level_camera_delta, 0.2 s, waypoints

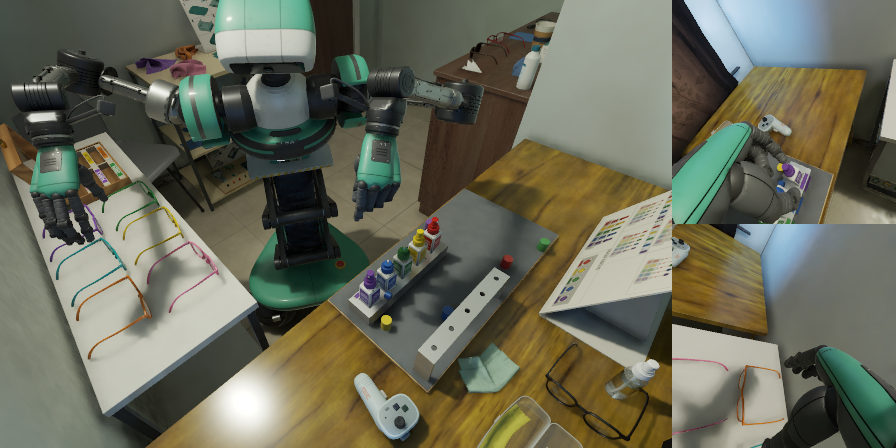R -495 429 482, 0 100 0, 21 0 -98, 96, tips 15 -12 123, 21 106 124, 4 106 125, -13 107 122, -28 104 102. L 17 433 488, -25 96 8, -1 -8 100, 18, tips 15 -26 124, 15 -75 125, 7 -43 74, -10 -40 66, -21 -39 60. Base. Camera 706, -4 70 71, 100 5 0

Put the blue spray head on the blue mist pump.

R500500500t500500500 L546519456498532513499t500499500i500504500m500500500r500500500l500500500 B500500500
